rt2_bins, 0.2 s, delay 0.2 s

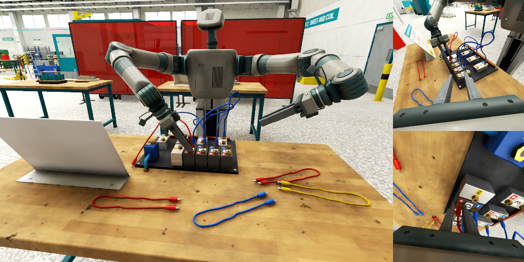R 662 -48 958, -13 53 -84, -97 -23 0, 22. L 706 236 1100, -31 -78 -54, -93 36 2, 34. Base. Camera 1429 88 1327, -93 -12 -36, -13 99 0

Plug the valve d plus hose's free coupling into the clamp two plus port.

0 132 114 152 127 127 130 210 128 128 128 128 128 128 187 128 128 128
